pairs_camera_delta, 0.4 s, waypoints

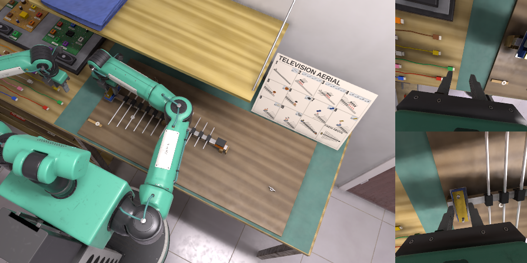R -378 -184 1435, -4 40 92, 89 43 -15, 34. L -576 -189 1386, -3 39 92, 90 42 -15, 40. Base. Camera 1343, 4 -40 -92

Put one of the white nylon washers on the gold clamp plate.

R: position x=+40 y=+13 z=-31 rotation rx=+0.1 ry=-1.8 rz=-4.2 | L: position x=+32 y=+9 z=-3 rotation rx=+0.3 ry=-3.9 rz=-9.2 grip=-14 | base forward=+0 left=+0 turn_left=+0.0
